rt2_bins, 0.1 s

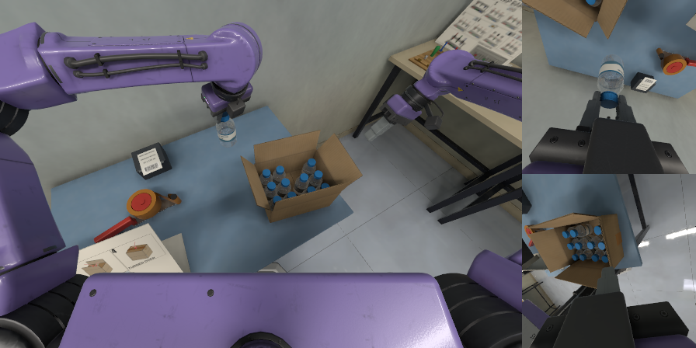R 520 -335 293, -13 46 -88, 24 -85 -47, 0. L 503 97 395, 35 27 -90, -59 81 1, 30. Base. Head 0 60. Camera 117 0 757, 50 0 -87, 0 -100 0

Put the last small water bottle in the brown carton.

0 128 128 128 128 128 128 255 130 106 124 128 128 120 207 128 128 128 128 128
